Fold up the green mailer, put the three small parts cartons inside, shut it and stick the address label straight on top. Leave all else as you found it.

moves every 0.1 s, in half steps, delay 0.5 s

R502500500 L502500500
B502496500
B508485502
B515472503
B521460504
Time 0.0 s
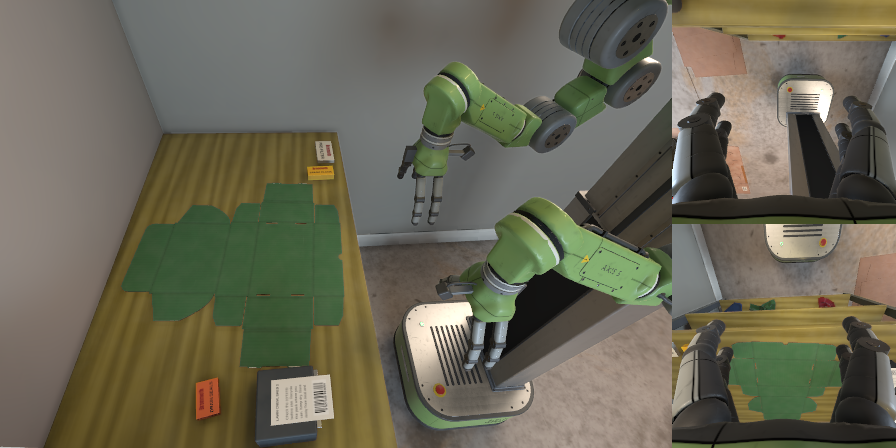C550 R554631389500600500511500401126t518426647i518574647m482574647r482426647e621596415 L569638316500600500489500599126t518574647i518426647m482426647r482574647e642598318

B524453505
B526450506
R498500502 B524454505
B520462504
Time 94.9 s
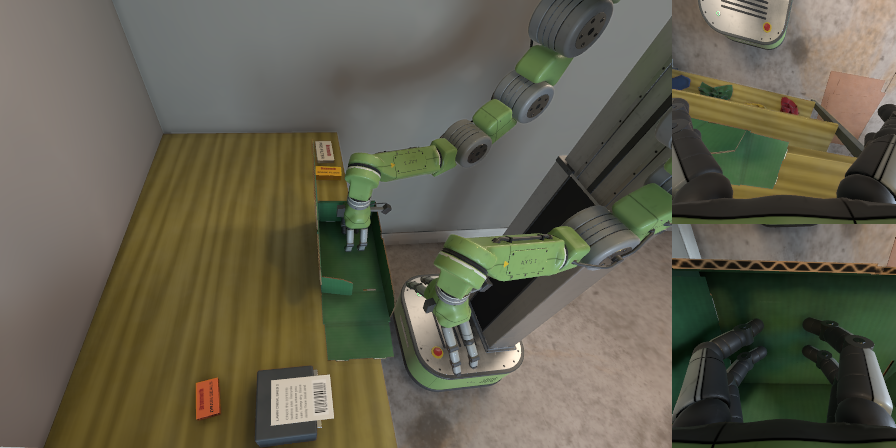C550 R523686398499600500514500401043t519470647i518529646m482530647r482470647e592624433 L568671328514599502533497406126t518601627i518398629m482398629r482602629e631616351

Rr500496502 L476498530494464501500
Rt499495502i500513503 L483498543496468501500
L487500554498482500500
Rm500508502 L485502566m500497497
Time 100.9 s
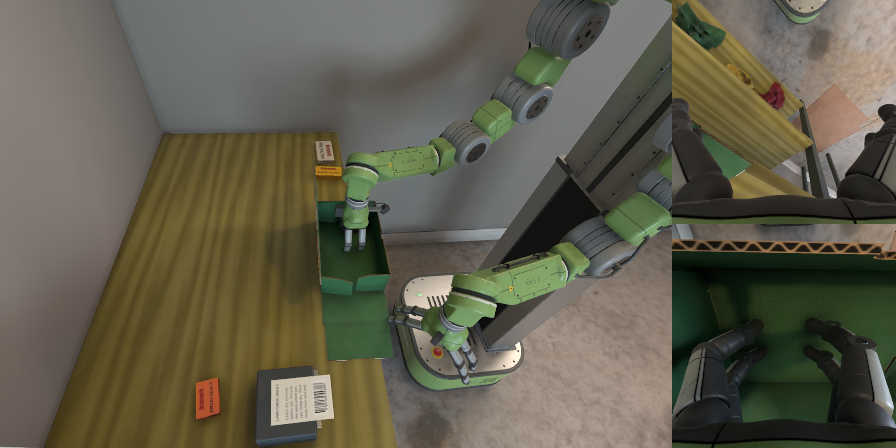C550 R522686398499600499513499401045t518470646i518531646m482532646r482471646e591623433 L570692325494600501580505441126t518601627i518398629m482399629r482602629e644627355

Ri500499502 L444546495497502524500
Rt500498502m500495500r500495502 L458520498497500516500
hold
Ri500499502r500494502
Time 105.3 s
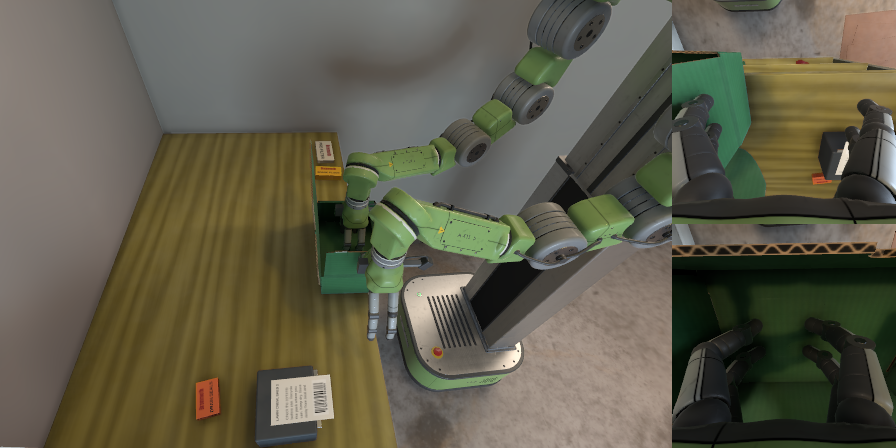C550 R522686398499600499510499401046t518469647i518531647m482530646r482469647e591623433 L531655336500600500509500400126t518587639i518415640m482415640r482585639e604612348

Rr500494502 L494494527i500504502m500504502r500495503
L494498521i500503502m500505503r500495503
Ri500497501 L494500521t500498502i500502502r500495503
Rr500494502 L494500521t500497502m500504502r500496503
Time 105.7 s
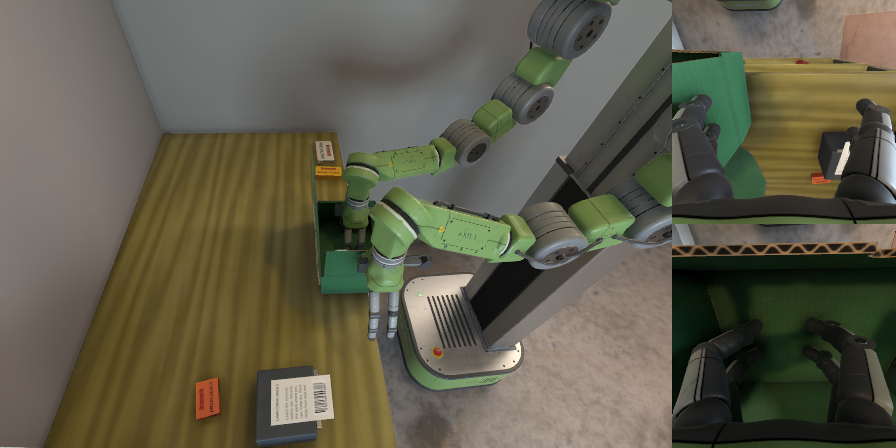C550 R522686398499600500510500401046t518469647i518531646m482530646r482469647e591623433 L531654337500600500510500400126t518583641i518418641m482418642r482584641e604611348

L496502522t500496502i500503502r500495503
Rr500495502 L496506520502500498500t500495502i500504501m500504500r500494502
Rt500499500 L494510519506500499500t500496501i500503500r500493501
Rt500499500 L494512519510500500500t500496500i500503499m500503499
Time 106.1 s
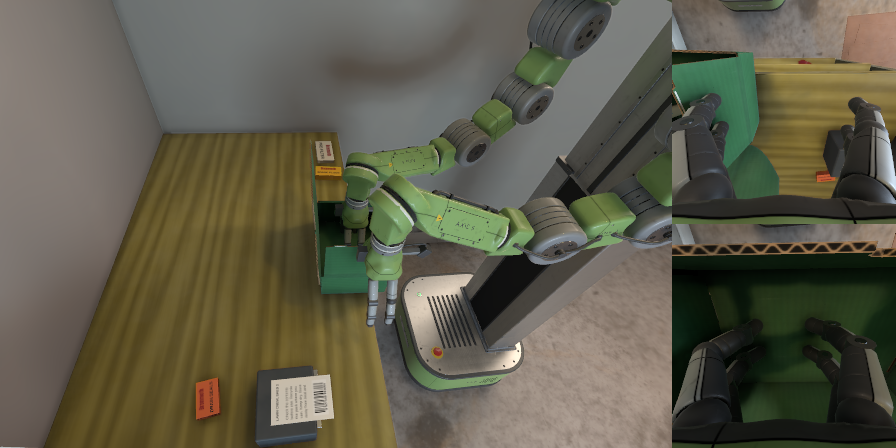C550 R522686398499600500510500401046t518469647i518531646m482530646r482469647e591623433 L531653342500600500510500400126t518579644i518425645m482425646r482579644e604610350

Ri500496501 L494514517510500502500t500496500i500502499m500502499r500496500
Rt499500500 L494514517508500502500t500495500i500502499m500503499r500496500
Rt500500501 L494514519508500500500t500496500i500502499r500496500
Rt500500501 L494514519508500500500t500496500i500503500m500504500r500496500
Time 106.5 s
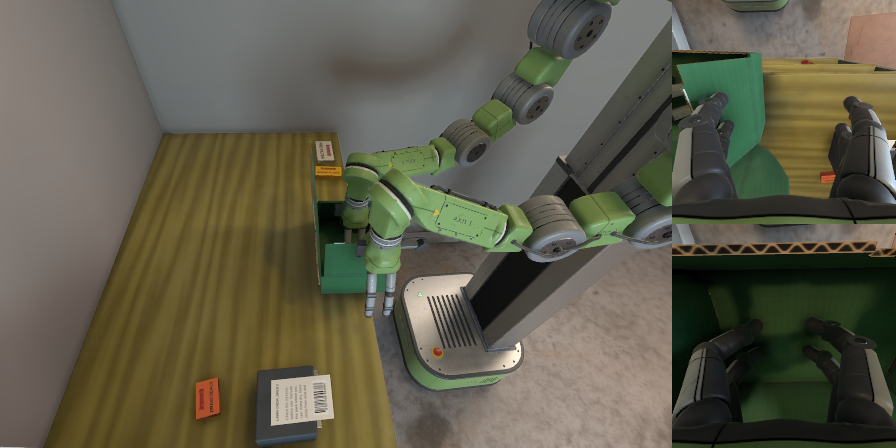C550 R522686398499600500510500401046t518469647i518531646m482530646r482469647e591623433 L530654346500600502510502400126t518573647i518431648m482431647r482572647e604610351

Rt500500501 L494514517508500502500t500496500i500502500r500496500
Rt501500500 L494514517508500502500t500496500i500503500m500504500r500496500
Rt501500500r500496502 L494514517508500500500t500496500r500496500
Rt501500500 L494514517510500500500t500496500i500502499m500504500r500496500
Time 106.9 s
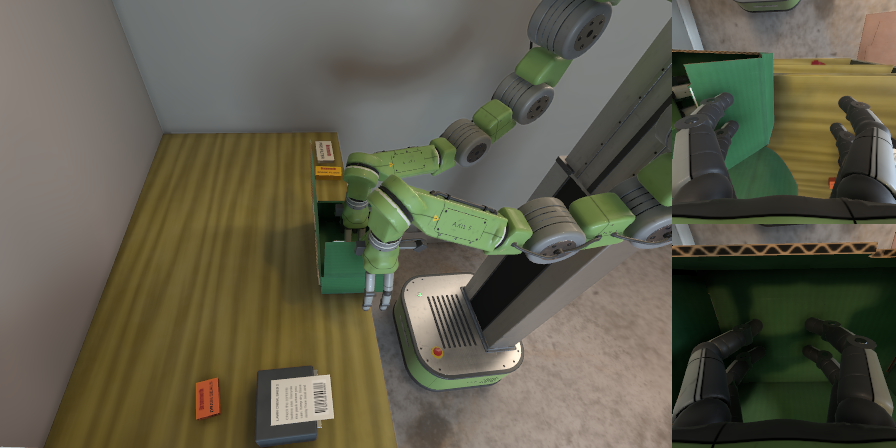C550 R522686398499600499510500401046t518469647i518531646m482530646r482469647e591623433 L530656349499600509510509401114t518567647i518437647m482437647r482566647e604611350

Rt499500500 L497514516510498500500t500496500i500502499m500503500r500496500
Rt499500500i500495501 L497516516508498502500t500492500i500503500m500504500r500496500
L495516513508500502500t500496500i500503500m500503500r500496500
L495516513508502500500t500493500i500505500m500504500r500496500e502512498
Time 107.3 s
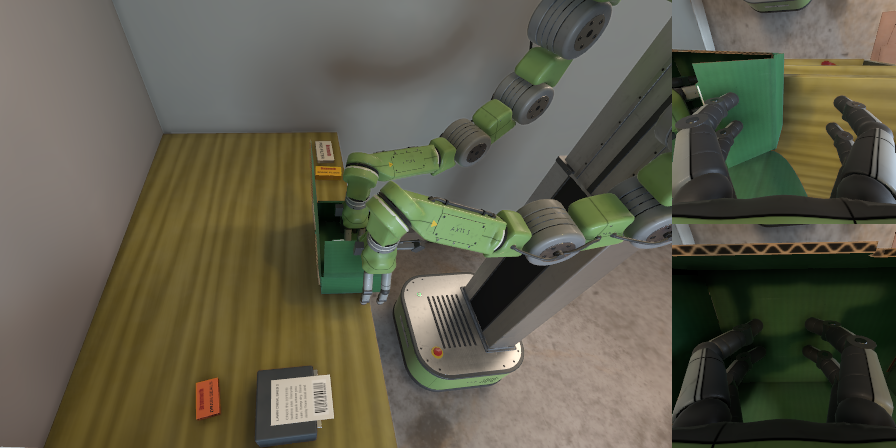C550 R522686398499600500510500401046t519469647i518531646m482530646r482469647e591623433 L530659353498599516509516402104t518562647i518443647m482442647r482561647e605612350

Re507512506 L496516511508500500500t500498500r500496500e500514498
L496516511508500500500t500493500i500504500m500504500r500491500
L496516511508500502500t500498500i500504500m500504500r500496500
L496516511508500502500t500493500i500505500m500504500r500496500
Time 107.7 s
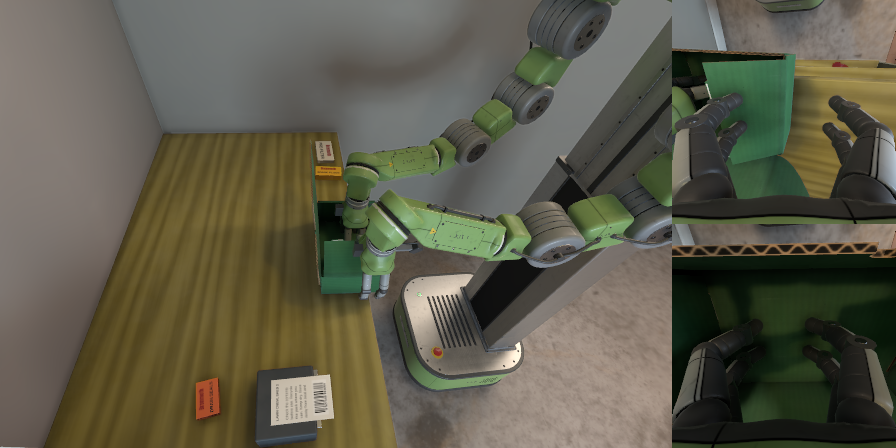C550 R522686398499600499510499401046t518469646i518531646m482530646r482469646e591623433 L529661356497597523510523403093t518555647i518447647m482447647r482557647e606614350

Ri500494501 L496516511508500500500t500499500i500505500m500505500r500496500
L496516509508500500500t500493500i500505500m500505500
Rt500500501r500497502 L496514509508500500500t500493500i500505500m500505500r500496500
L496514507506500501500t500491500i500505500m500505500r500495500
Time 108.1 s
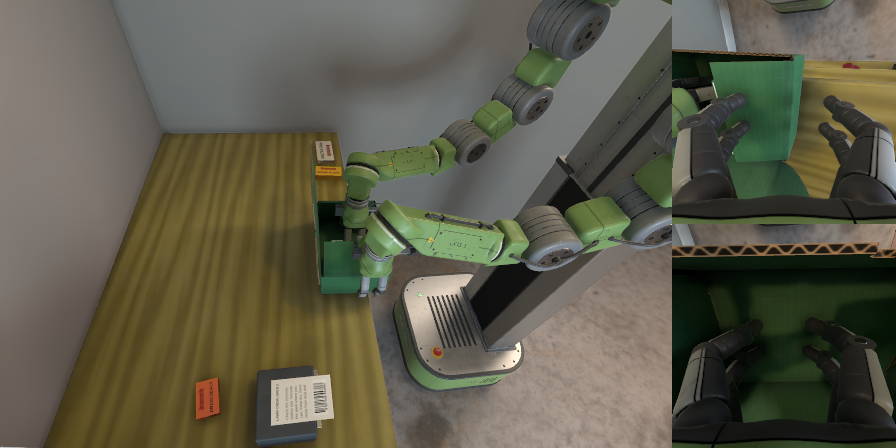C550 R522686398499600499510499401046t518469646i518531646m482530646r482469646e591624433 L529664358497595530509530405082t518550647i518451647m482451647r482550647e606616349

L496512507t500498500i500505500m500505500
L496514511494500499500t500497500i500505500m500505500r500495500
L495522515482500496500m500505500r500495500
Ri500493501 L494528517472500496500t500500499i500501500m500501500r500499500
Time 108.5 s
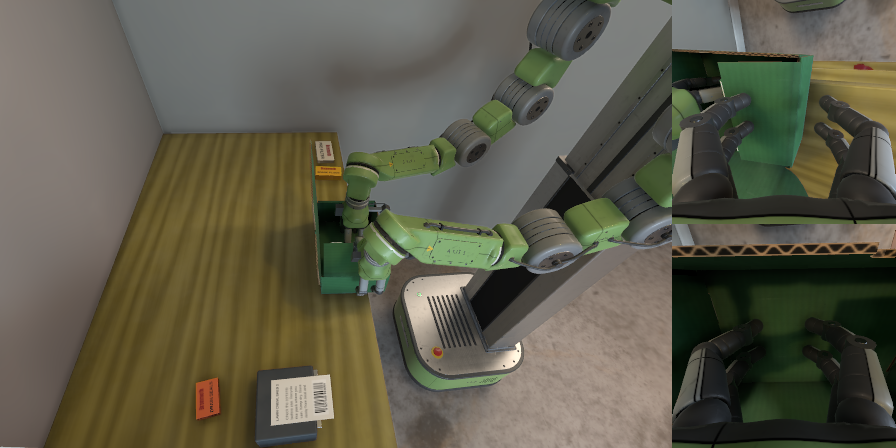C550 R522686398499600499510499401046t518470646i518531646m482530646r482469646e591624433 L529667360497593536509536407072t518544647i518456646m482456647r482546647e606617348

L494528519466500497500t500496499i500506499m500506499r500494499
L495528515462500496500t500491499i500512499m500512499r500488499
Rt501500500 L498530512462500496500t500488499i500516498m500516498r500484498
L496524507472500496500t500502501i500497501m500497501r500501501
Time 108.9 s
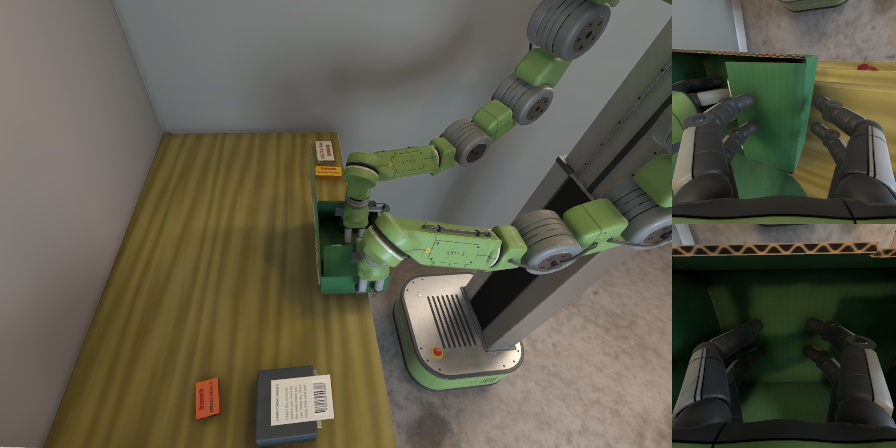C550 R522686398499600499510500401046t518470647i518531647m482530646r482469647e591624433 L529670362497595532509532406062t518539647i518461646m482461647r482541647e606618350

L497518505486500497500i500493501m500493501r500504501
Lt500505500i500489501m500489501r500505500
Rr500498501 L497506504i500492501m500492501r500503500
Lt500501500i500495500m500495500r500501500
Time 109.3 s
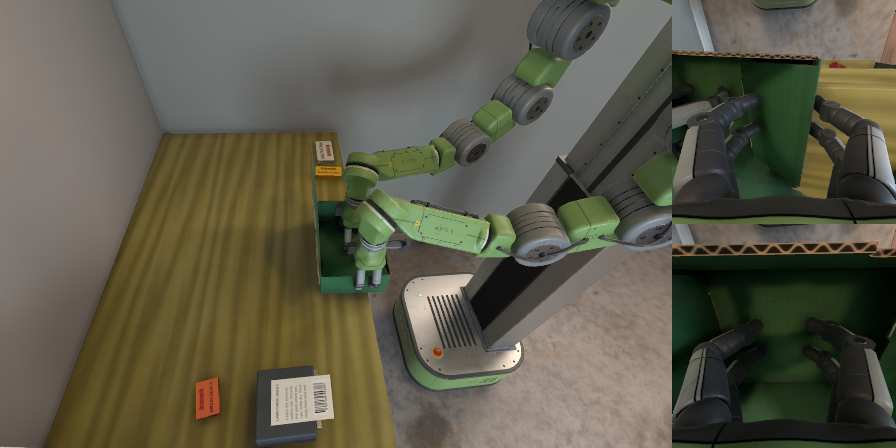C550 R522686398499600499510499401046t518470647i518531647m482530646r482469647e591624433 L528675364499600506509506401050t518534646i518468646m482469646r482534646e605619355

Lt500499500r500499500
Ri500493500 L498506500i500499500m500499500r500499500
Rt499500500r500498502 L497510495t500494499i500510499m500510499r500490499
L497516493t500494499
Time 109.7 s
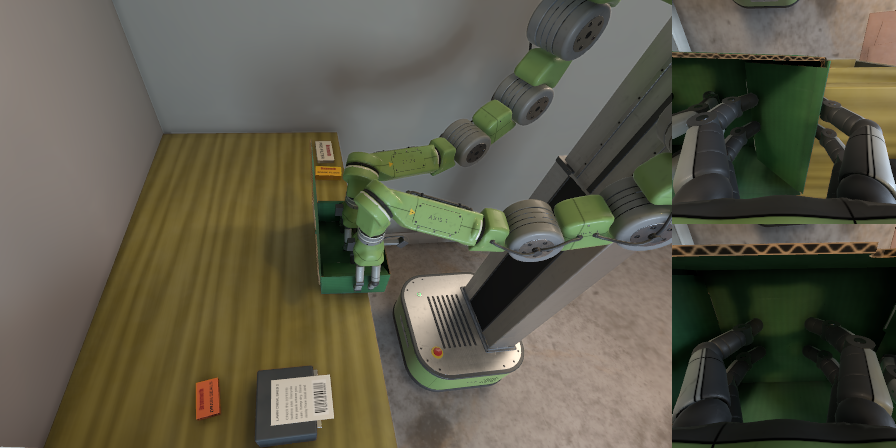C550 R522686398499600499510499401046t519470647i518531647m482530646r482469647e591624433 L528677364500600500509500400062t518539646i518461647m482461647r482538647e604619357

Ri500492500 L497516493t500494500i500511499m500511499r500491499
Rr500498502 L497516493t500496500i500508499m500509499r500493499
Rt500499501 L498514491t500497500m500506499
L498512489m500505499
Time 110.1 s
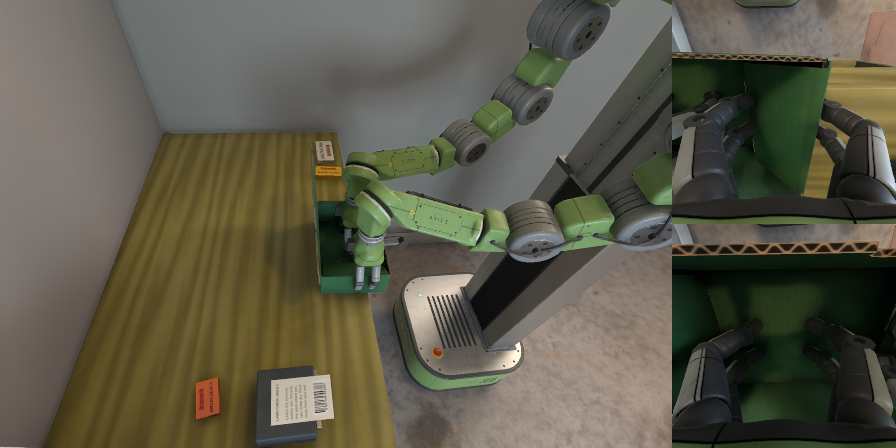C550 R522686398499600499510499401046t519470646i518531647m482530646r482469646e591624433 L529678364500600500510500400062t518537646i518459647m482459647r482537647e604620357

Rr500499502 L498510489t500494499i500509499m500509499r500493499
L498506489
Ri500491500 L498500489i500509499m500509499r500495499
L498496489t500496500i500508499m500508499r500495500
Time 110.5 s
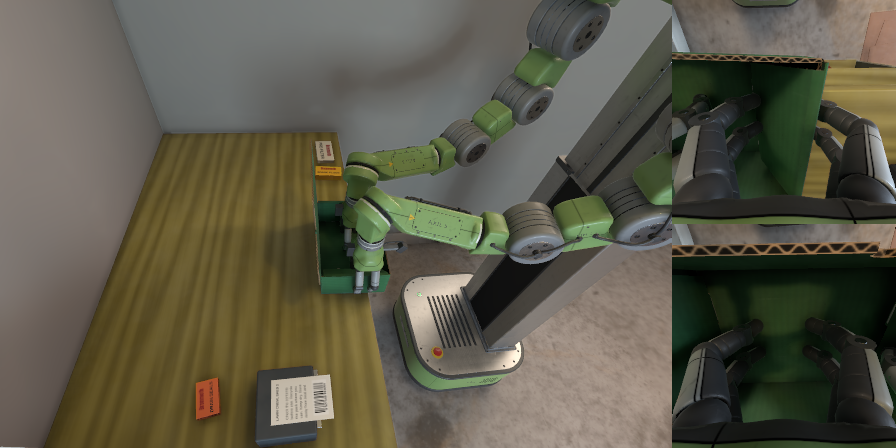C550 R522686398499600499510499401046t518470646i518531646m482530646r482469646e591624434 L529681362500600500510500400048t518531646i518467646m482467646r482529646e605621356

L498492491t500496500i500507499m500507499r500496500
L498492491t500496500i500507499m500507499r500496500
L497492493t500495499i500508498m500508498r500495499
Rt500498501 L499494496t500495499i500510498m500510498r500494499
